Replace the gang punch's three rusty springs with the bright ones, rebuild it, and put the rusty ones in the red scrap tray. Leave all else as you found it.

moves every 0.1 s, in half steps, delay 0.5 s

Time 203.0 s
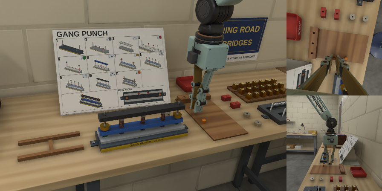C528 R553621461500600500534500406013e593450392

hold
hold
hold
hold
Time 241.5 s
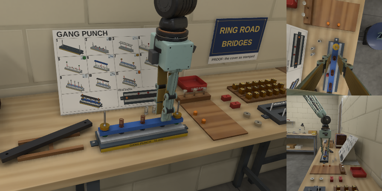C528 R520613434500600500535500406032e575444373

hold
hold
hold
hold
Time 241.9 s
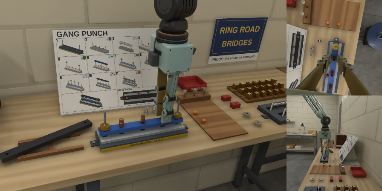C528 R520613434500600500535500406032e575444373

hold
R500482500
R499464504
R494454525
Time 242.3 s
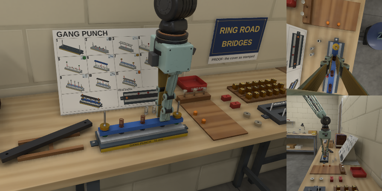C528 R520613434500600500535500406013e575444373

R490462552
R504486580
R527506593
R559518590
R582520574
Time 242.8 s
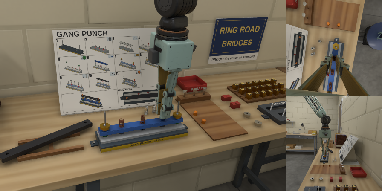C528 R520610434500600500535500406013e576442371

R599518562
R603520553
R601522549
R594524546
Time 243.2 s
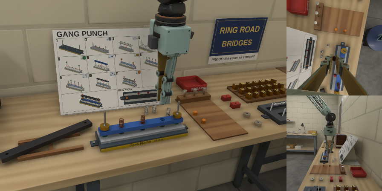C528 R521606449501600499535499406013e578447378

R579528538502500498500
R561530529
R535528517
R518524509
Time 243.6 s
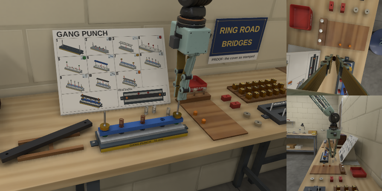C528 R540610463499600499535500406013e589448388

hold
R502504500
R500500500
hold
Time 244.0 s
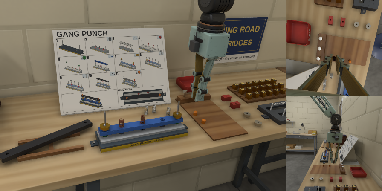C528 R556615471499600499535500406013e597451395

hold
hold
R500512498
R500524498
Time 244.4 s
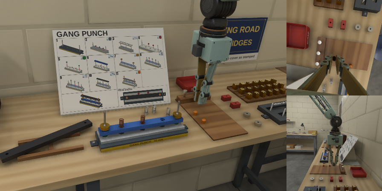C528 R559618472500600500535500406013e598452396

R498528500
R500520500500500500518
R500510500
hold
